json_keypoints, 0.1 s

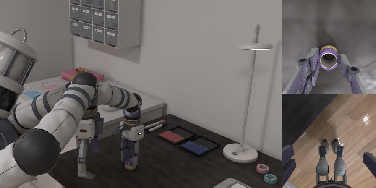R 343 22 218, 0 0 -100, 0 -100 0, 120. L 451 370 37, 0 0 -100, 70 -71 0, 38. Camera 504 -892 771, -2 94 -35, 100 3 3
{"right": {"points": [342.5, 21.7, 337.8, 342.7, 91.7, 217.8, 342.8, -48.3, 217.8]}, "left": {"points": [451.0, 370.2, 157.0, 471.4, 349.3, 37.0, 430.5, 390.7, 37.0]}}

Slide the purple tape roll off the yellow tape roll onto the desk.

{"left": {"points": [452.3, 371.8, 157.0, 472.2, 351.4, 37.0, 432.2, 391.7, 37.0]}}
